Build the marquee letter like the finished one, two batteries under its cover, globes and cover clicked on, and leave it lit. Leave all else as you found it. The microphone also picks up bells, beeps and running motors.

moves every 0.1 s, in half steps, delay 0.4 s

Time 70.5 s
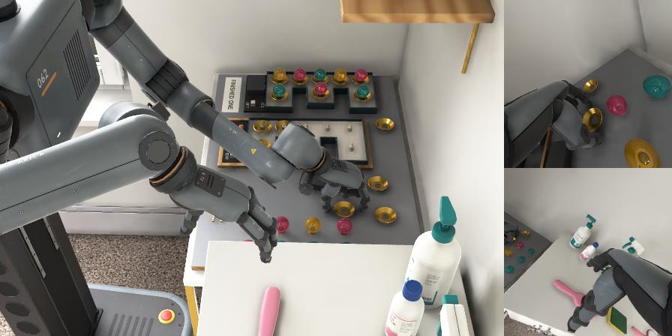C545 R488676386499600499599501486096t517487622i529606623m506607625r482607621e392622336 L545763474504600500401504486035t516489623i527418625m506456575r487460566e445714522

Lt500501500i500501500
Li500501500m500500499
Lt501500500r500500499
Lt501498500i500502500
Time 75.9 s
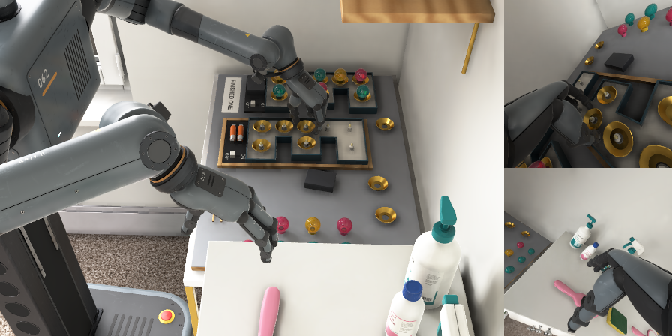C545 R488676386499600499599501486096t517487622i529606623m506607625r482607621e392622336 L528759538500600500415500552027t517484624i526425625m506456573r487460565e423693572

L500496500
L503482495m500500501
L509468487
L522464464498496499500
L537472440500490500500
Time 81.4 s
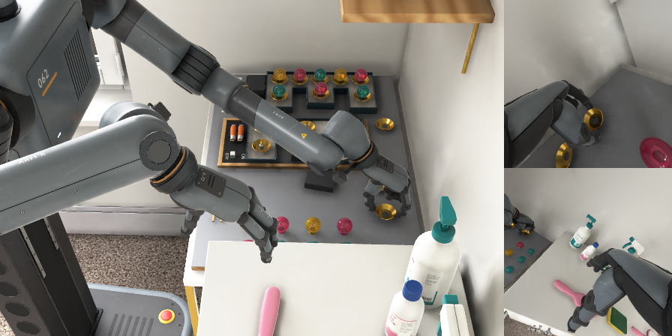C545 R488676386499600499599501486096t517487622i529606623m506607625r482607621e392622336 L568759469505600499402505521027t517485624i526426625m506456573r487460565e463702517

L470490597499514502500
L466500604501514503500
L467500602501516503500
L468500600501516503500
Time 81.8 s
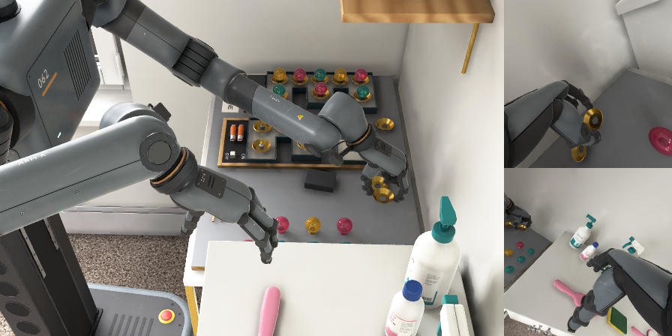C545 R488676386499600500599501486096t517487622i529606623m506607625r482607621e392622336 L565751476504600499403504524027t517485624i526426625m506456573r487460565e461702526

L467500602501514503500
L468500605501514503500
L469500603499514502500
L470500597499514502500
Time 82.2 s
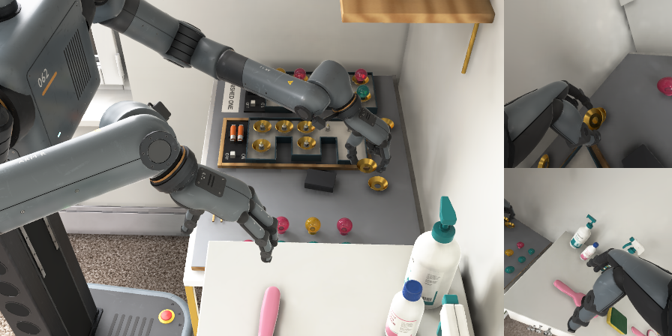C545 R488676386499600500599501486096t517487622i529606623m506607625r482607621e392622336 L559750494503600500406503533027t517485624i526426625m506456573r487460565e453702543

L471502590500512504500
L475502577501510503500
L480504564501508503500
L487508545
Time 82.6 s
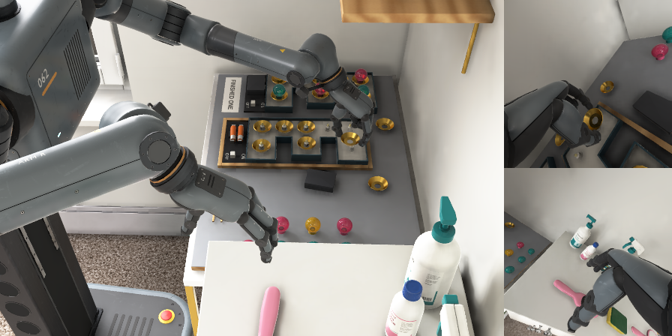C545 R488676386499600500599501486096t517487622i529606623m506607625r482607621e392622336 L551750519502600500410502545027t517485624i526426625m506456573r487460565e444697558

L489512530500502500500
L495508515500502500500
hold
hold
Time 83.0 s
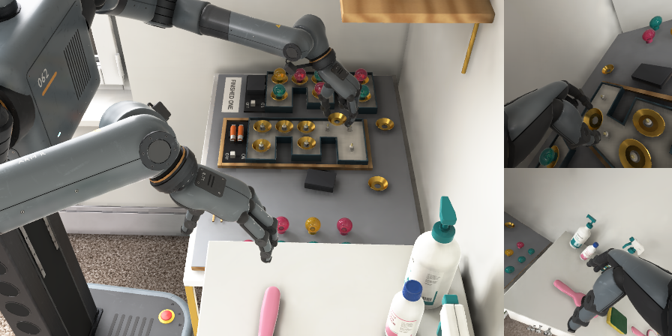C545 R488676386499600499599501486096t517487622i529606623m506607625r482607621e392622336 L546750535501600500414501551027t517485624i526426625m506456573r487460565e439692567

hold
hold
L493502492
L487506487
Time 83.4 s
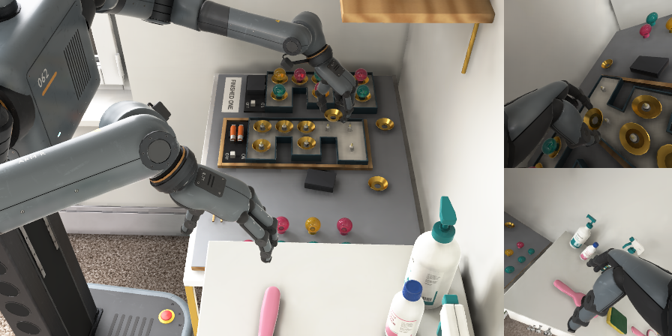C545 R488676386499600499599501486096t517487622i529606623m506607625r482607621e392622336 L545752540500600500415500553027t517485624i526426625m506456573r487460565e438691568

L485512486
L487514489
L494518495
L498522499
L500522500
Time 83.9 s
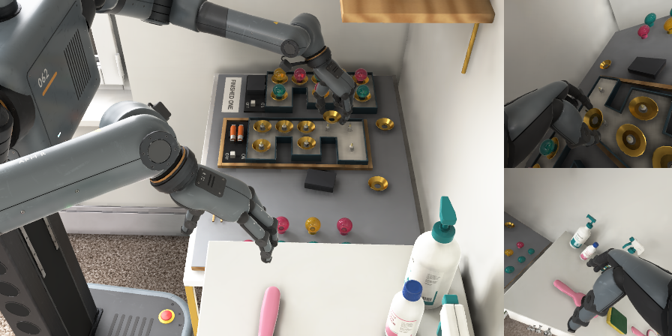C545 R488676386499600499599501486096t517487622i529606623m506607625r482607621e392622336 L543753539500600500415500553027t517485624i526426625m506456573r487460565e437691568

L500520500
hold
hold
hold
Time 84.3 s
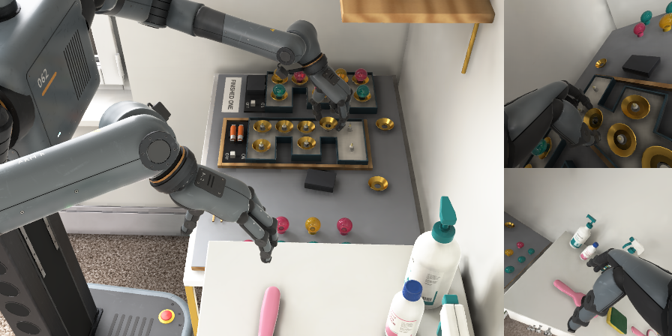C545 R488676386499600499599501486096t517487622i529606623m506607625r482607621e392622336 L542756537500600500415500553027t517485624i526426625m506456573r487460565e436693567

L500500500t500499500i500501500
Lt500499500i500500501
Lt500501500i500499500
Lt500502500i500498500
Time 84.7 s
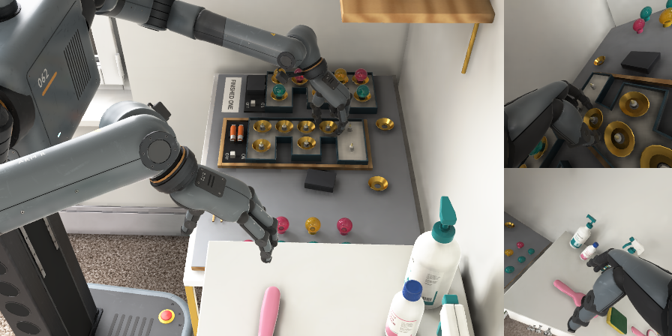C545 R488676386499600499599501486096t517487622i529606623m506607625r482607621e392622336 L542759537500600500415500553027t517485624i526426625m506456573r487460565e436694566

Lt500503500i500497499
Lt500503500
Lt500501500i500497500m500500501r500500501
hold
L501492498t500499500
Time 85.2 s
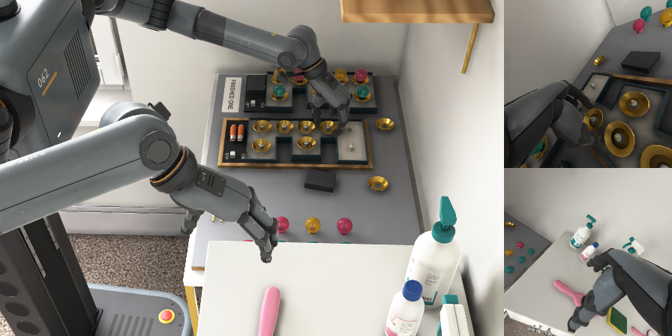C545 R488676386499600499599501486096t517487622i529606623m506607625r482607621e392622336 L542759537500600500415500553029t517486624i526425625m506456573r487460565e436694566

L503476495m500500501
L512466479500496500500
L526466457500488500500
L538476436500484500500
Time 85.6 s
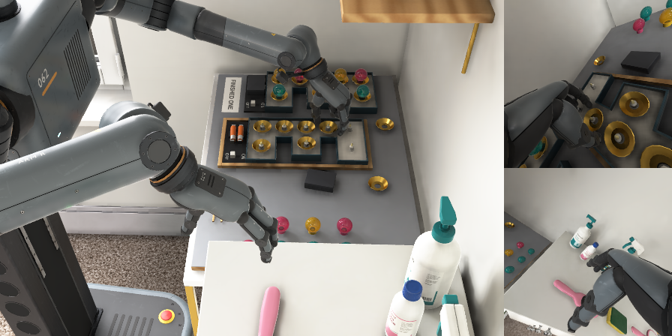C545 R488676386499600499599501486096t517487622i529606623m506607625r482607621e392622336 L542759537500600500415500553033t517488624i526421625m506456574r487460566e436694566

L548488421500482500500
L554496413500480500500
L556498410500478500500
L552500414501480498500
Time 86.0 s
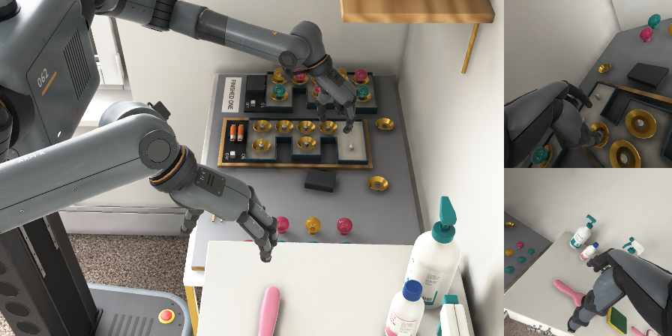C545 R488675386499600499599501486096t517487622i529606623m506607625r482607621e392622336 L545752531500600500412500548032t517487624i526421625m506456575r487460566e438694565

L549500419501480498500
L544504430501482498500
L536510442501486498500
L523516458500490500500
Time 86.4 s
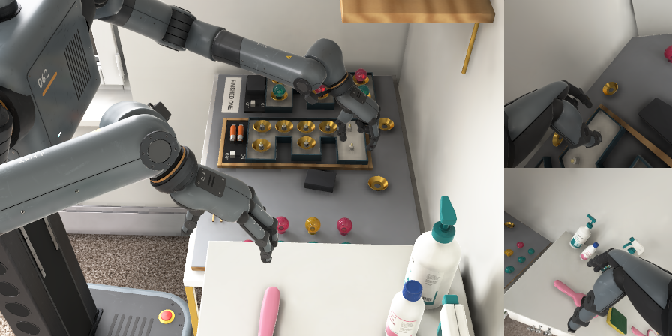C545 R488676386499600499599501486096t517487622i529606623m506607625r482607621e392622336 L557752512500600499406500534032t517487624i526421625m506456575r487460566e449699553

L513520478
L507518490501498498500
L502508496
hold
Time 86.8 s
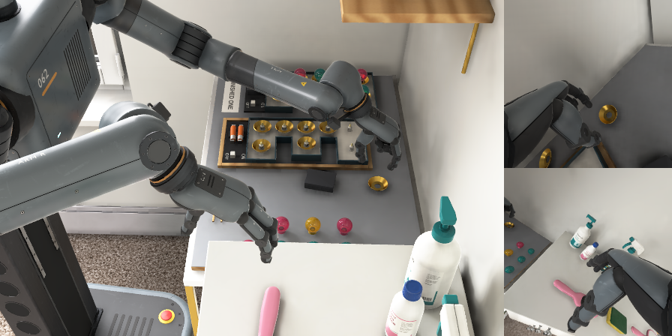C545 R488676386499600499599501486096t517487622i529606623m506607625r482607621e392622336 L566753498500600500403500522032t517487624i526421625m506456575r487460566e458700538

L499500502
hold
hold
L498508490499500497500t500502500i500498500
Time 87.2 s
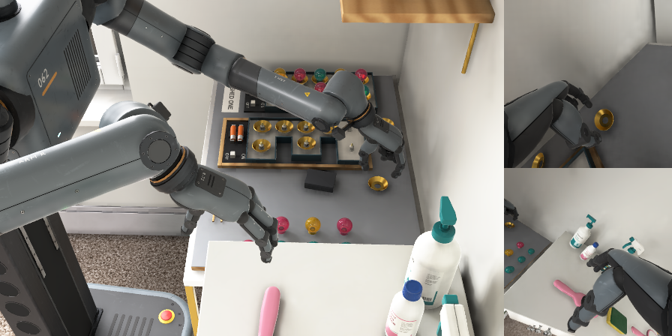C545 R488676386499600499599501486096t517487622i529606623m506607625r482607621e392622336 L567756496500600500402500521032t517487624i526421625m506456575r487460566e460701533

L494516481498500495500
L493524483498500495500i500498500
L496528491
L499528497499500497500
L500520500
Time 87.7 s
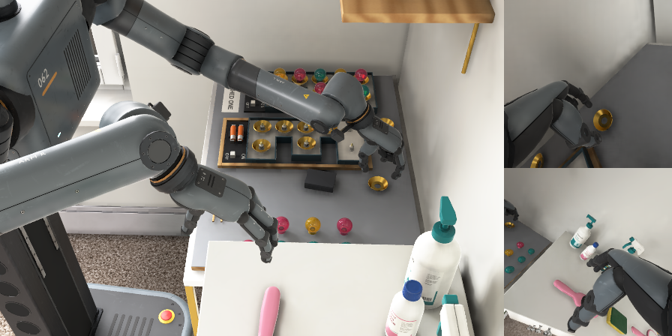C545 R488676386499600499599501486096t517487622i529606623m506607625r482607621e392622336 L567757495502600500402502521033t517488624i527420625m506456575r487460566e460701533

hold
L498504499
hold
hold
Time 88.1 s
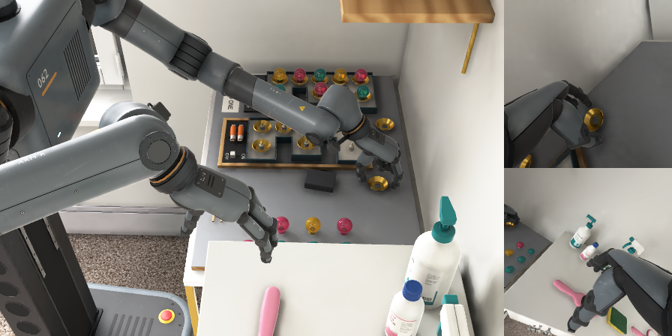C545 R488676386499600499599501486096t517487622i529606623m506607625r482607621e392622336 L566762493504600499402504521035t517489624i527419625m506456575r487460566e458703531

L500500500t501497500i500503500
L500498500t501495500i500505500
hold
Lt500496500i500505500
Lt500497500i500505500
Lt500497500
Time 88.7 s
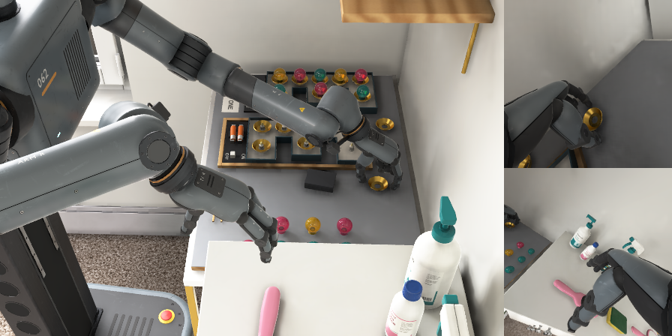C545 R488676386499600499599501486096t517487622i529606623m506607625r482607621e392622336 L566763493504600499402504521035t516489624i527419625m506456575r487460566e458703531

L500498500t500500499i500501500
Lm500500499
Lr500500499
Lt500498500i500502499
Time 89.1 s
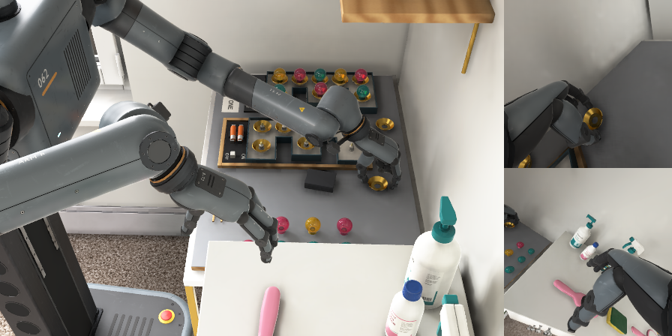C545 R488676386499600499599501486096t517487622i529606623m506607625r482607621e392622336 L566763493504600499402505521027t517484624i526425625m506456575r487460566e458703531

L500498500i500502500m500500499
L500496500
L500492500
L499490502
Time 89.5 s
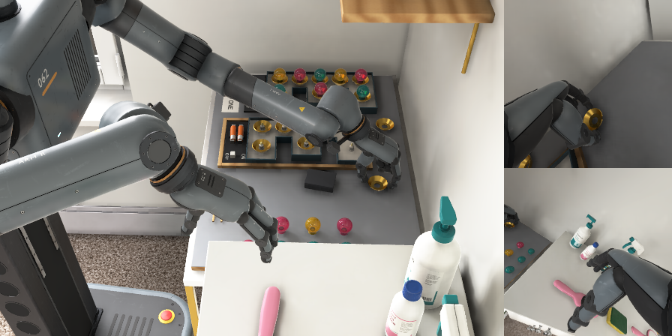C545 R488676386499600499599501486096t517487622i529606623m506607625r482607621e392622336 L567763493504600499402505521027t517485623i526425625m506456574r487460566e458703531

L499488502
L500482500e503494513
L499472502
L498464508502502501500
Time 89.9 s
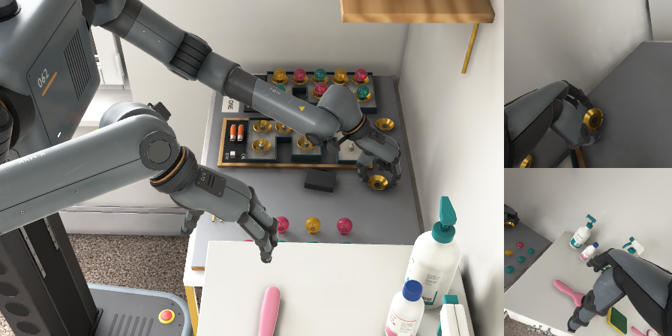C545 R488676386499600499599501486096t517487622i529606623m506607625r482607621e392622336 L567762493504600499402505521027t517484623i526426625m506456573r487460565e458703531

L493462523501514503500
L488462541501526503500
L485474557501532503500
L482486563501534503500
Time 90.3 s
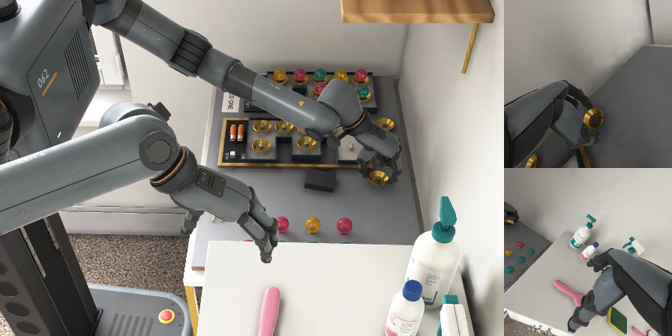C545 R488676386499600499599501486096t517487622i529606623m506607625r482607621e392622336 L566758493505600499402505521026t517484623i526426625m506456573r487460565e458702534

L481496564501536503500
L481500564501536503500
L483502561500532504500
L486504555501528503500
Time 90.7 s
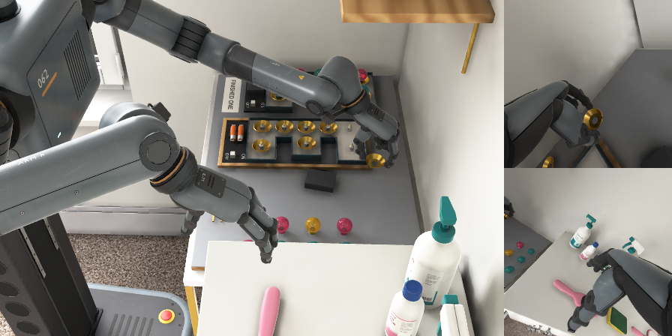C545 R488676386499600500599501486096t517487622i529606623m506607625r482607621e392622336 L565751499503600500406503533026t517484623i526426625m506456573r487460565e457698543

L490506542499520502500
L490510529499510502500
L495508515
hold
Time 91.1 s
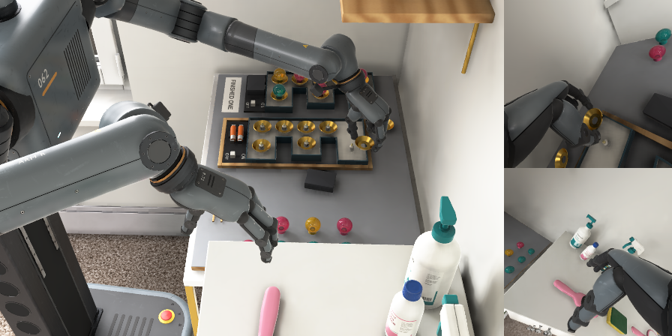C545 R488676386499600500599501486096t517487622i529606623m506607625r482607621e392622336 L560750514501600500419501559026t517484623i526426625m506456573r487460565e456693553

hold
hold
hold
L491502496
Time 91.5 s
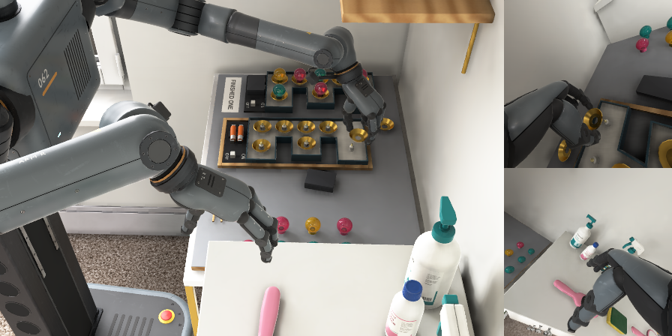C545 R488676386499600499599501486096t517487622i529606623m506607625r482607621e392622336 L558752521500600500425500567026t517484623i526426625m506456573r487460565e455691556

L485504490
L483510489
L486514493500502500500
L491520496
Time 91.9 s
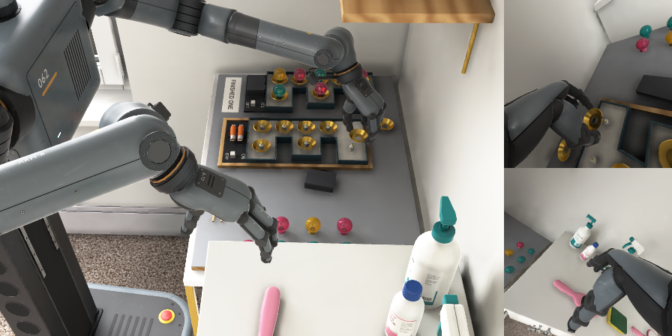C545 R488676386499600499599501486096t517487622i529606623m506607625r482607621e392622336 L558752521500600500425500566026t517484623i526426625m506456573r487460565e455691555

L498524499
L500522500
L500518500
hold
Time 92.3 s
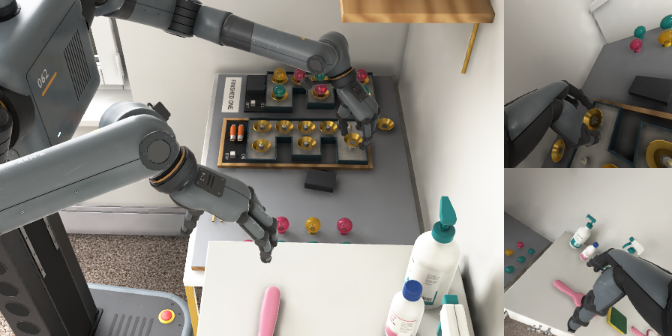C545 R488676386499600499599501486096t517487622i529606623m506607625r482607621e392622336 L555754519500600500426500567026t517484623i526426625m506456573r487460565e453692556

hold
hold
L500500500t500499500i500501500
Lt499500500i500501500
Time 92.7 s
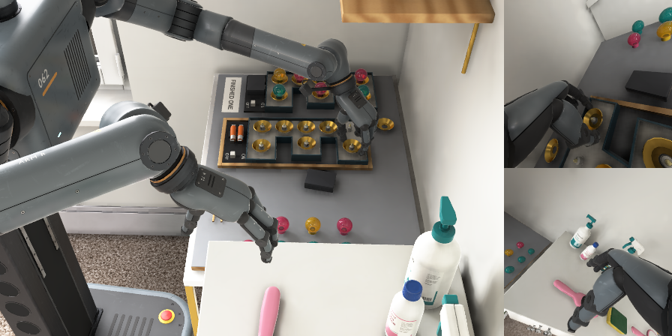C545 R488676386499600499599501486096t517487622i529606623m506607625r482607621e392622336 L555759519500600500426500567026t517484623i526426625m506456573r487460565e453694555

Lt500501500i500499500
Lt500502500i500498500
Lt500503500i500497500
Lt500503500i500497500
Lt500501500i500497500m500500501r500500501
Lt500499500
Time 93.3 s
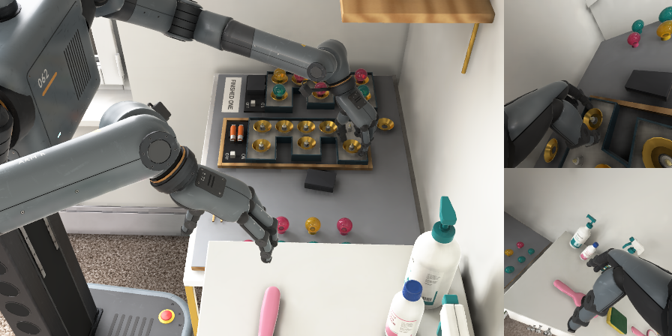C545 R488676386499600499599501486096t517487622i529606623m506607625r482607621e392622336 L555759519500600500426500567027t516484623i526425625m506456573r487460565e453694555

L502492501500498500500
L504476504500496500500m500500501
L511468514500488500500i500500499
L517472524500474500500
L521480530500466500500
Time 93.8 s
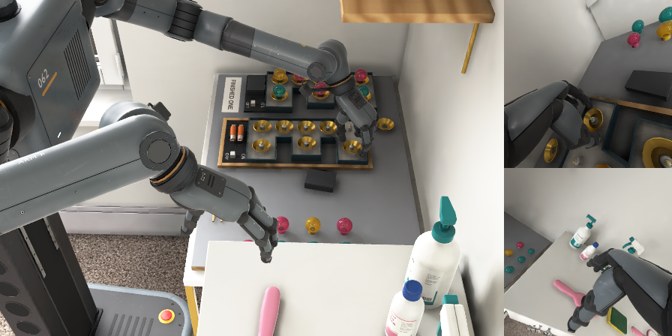C545 R488676386499600499599501486096t517487622i529606623m506607625r482607621e392622336 L555759519500600500426500567031t516487623i526421625m506456574r487460566e453694555

L524488532500464500500
L526494533500462500500
L528496534500462500500
L527498536503464499500
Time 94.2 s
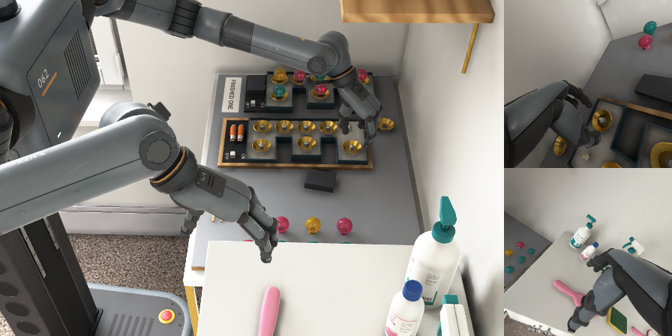C545 R488676386499600499599501486096t517487622i529606623m506607625r482607621e392622336 L556754521500600500421500562031t516486623i526421625m506456575r487460566e452693556

L525500535503464499500
L525502535500462500500
L526500533500462500500
L526500533501464498500
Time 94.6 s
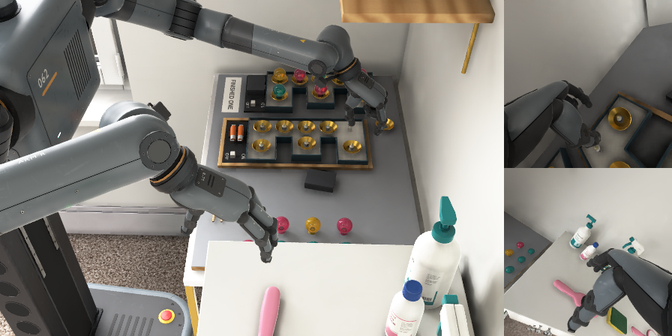C545 R488676386499600499599501486096t517487622i529606623m506607625r482607621e392622336 L562752528500600499407500537031t516486623i526421624m506456575r487460566e453694555

L525502535501464498500
L525504535502464501500
L525508535502462501500
L522514527501468498500
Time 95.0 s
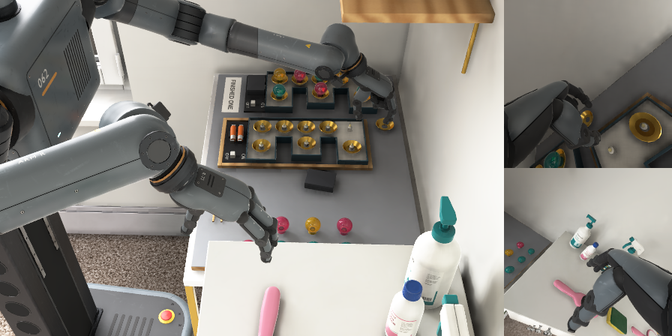C545 R488676386499600499599501486096t517487622i529606623m506607625r482607621e392622336 L568752537500600499400500507031t516486623i526421624m506456575r487460566e456695551

L515520519501480498500
L508518511503490499500
L503510504
L499502502500500500500
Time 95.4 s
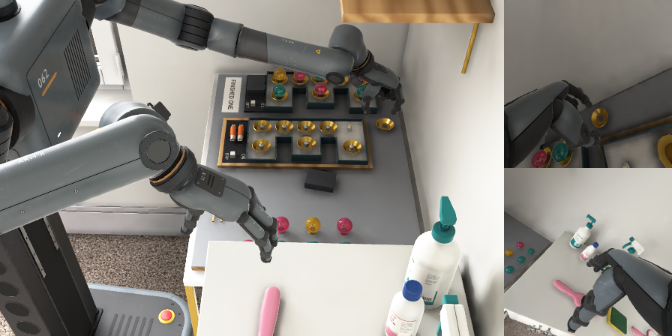C545 R488676386499600499599501486096t517487622i529606623m506607625r482607621e392622336 L573752544500600500402499482031t516486623i526421624m506456575r487460566e461694545

hold
hold
hold
L504506488502500496500t500501500
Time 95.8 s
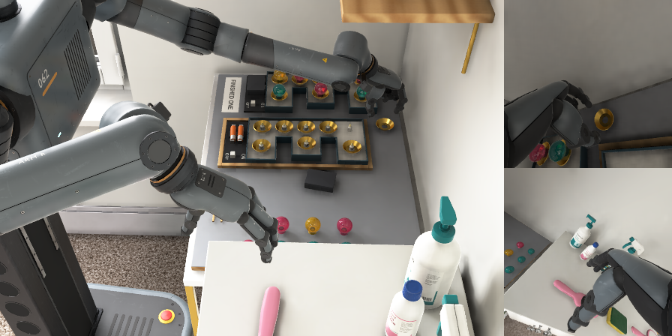C545 R488676386499600499599501486096t517487622i529606623m506607625r482607621e392622336 L576756547500600500405500469031t516486623i526421624m506456575r487460566e463694541

L505514480503500495500
L503524481503500495500
L502528487500500496500
L500526496
